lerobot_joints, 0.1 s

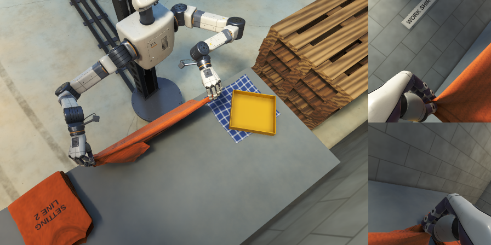R joints 139 114 -104 109 55 -67 43, 422 -666 1022, 49 -9 -87, 60 -69 41, 0, tips 15 44 124, 24 49 125, 4 51 128, -13 47 122, -27 49 110. L joints 98 20 -76 108 41 -75 56, 582 -65 1071, 52 -9 -85, -72 48 -50, 0, tips 15 -39 125, 21 -54 126, 4 -52 126, -13 -47 121, -28 -49 110. Torso joints 553. Base. Camera 866 -556 2006, -28 30 -91, 70 71 2
{"right_j1.pos": 139.1, "right_j2.pos": 113.7, "right_j3.pos": -104.1, "right_j4.pos": 108.8, "right_j5.pos": 54.6, "right_j6.pos": -67.4, "right_j7.pos": 42.8, "right_grip.pos": 0, "right_thumb_x.pos": 15.5, "right_thumb_y.pos": 44.5, "right_thumb_z.pos": 123.9, "right_index_x.pos": 23.7, "right_index_y.pos": 48.8, "right_index_z.pos": 125.2, "right_middle_x.pos": 3.8, "right_middle_y.pos": 50.6, "right_middle_z.pos": 127.6, "right_ring_x.pos": -12.8, "right_ring_y.pos": 47.1, "right_ring_z.pos": 122.0, "right_little_x.pos": -27.1, "right_little_y.pos": 48.9, "right_little_z.pos": 109.6, "left_j1.pos": 98.5, "left_j2.pos": 20.5, "left_j3.pos": -75.7, "left_j4.pos": 107.7, "left_j5.pos": 41.2, "left_j6.pos": -74.7, "left_j7.pos": 56.5, "left_grip.pos": 0, "left_thumb_x.pos": 15.4, "left_thumb_y.pos": -39.2, "left_thumb_z.pos": 124.6, "left_index_x.pos": 21.5, "left_index_y.pos": -54.2, "left_index_z.pos": 126.0, "left_middle_x.pos": 3.8, "left_middle_y.pos": -52.3, "left_middle_z.pos": 125.6, "left_ring_x.pos": -12.5, "left_ring_y.pos": -46.7, "left_ring_z.pos": 121.4, "left_little_x.pos": -28.1, "left_little_y.pos": -49.3, "left_little_z.pos": 109.6, "t1.pos": 553.4, "forward.pos": 0.0, "left.pos": 0.0, "turn_left.pos": 0.0}

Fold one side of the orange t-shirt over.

{"right_j1.pos": 138.7, "right_j2.pos": 113.3, "right_j3.pos": -105.3, "right_j4.pos": 108.3, "right_j5.pos": 54.0, "right_j6.pos": -66.1, "right_j7.pos": 43.6, "right_grip.pos": 0, "right_thumb_x.pos": 17.3, "right_thumb_y.pos": 59.5, "right_thumb_z.pos": 117.6, "right_index_x.pos": 20.2, "right_index_y.pos": 37.8, "right_index_z.pos": 120.9, "right_middle_x.pos": 4.7, "right_middle_y.pos": 41.0, "right_middle_z.pos": 122.5, "right_ring_x.pos": -12.7, "right_ring_y.pos": 47.0, "right_ring_z.pos": 121.9, "right_little_x.pos": -27.5, "right_little_y.pos": 49.2, "right_little_z.pos": 109.6, "left_j1.pos": 97.6, "left_j2.pos": 20.2, "left_j3.pos": -76.2, "left_j4.pos": 106.7, "left_j5.pos": 40.2, "left_j6.pos": -73.7, "left_j7.pos": 56.3, "left_grip.pos": 0, "left_thumb_x.pos": 17.0, "left_thumb_y.pos": -58.4, "left_thumb_z.pos": 117.1, "left_index_x.pos": 20.3, "left_index_y.pos": -43.0, "left_index_z.pos": 121.7, "left_middle_x.pos": 3.9, "left_middle_y.pos": -46.8, "left_middle_z.pos": 122.5, "left_ring_x.pos": -12.5, "left_ring_y.pos": -47.1, "left_ring_z.pos": 121.1, "left_little_x.pos": -27.9, "left_little_y.pos": -50.0, "left_little_z.pos": 109.6, "t1.pos": 553.5, "forward.pos": -0.1, "left.pos": 0.0, "turn_left.pos": 0.0}
